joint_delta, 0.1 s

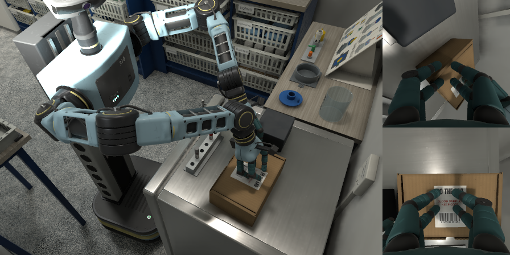R joints 115 15 -125 74 -78 63 -23, 621 -106 102, 35 -8 -93, -23 -97 0, 19, tips 19 -18 131, 19 18 131, -19 21 132, -19 -21 132. L joints 102 31 -109 97 -104 40 36, 586 7 95, 50 -42 -76, 58 -49 65, 16, tips 18 16 131, 19 -16 131, -19 -12 129, -19 16 131. Torso joints 646. Base. Camera 630 -587 855, -26 59 -76, 94 35 -5

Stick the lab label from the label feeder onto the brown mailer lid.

R550529471661399461652499i500500500m500500501r500495501 L498497499495498499501501t500500500i500500500m500495502r500500500 B500500500
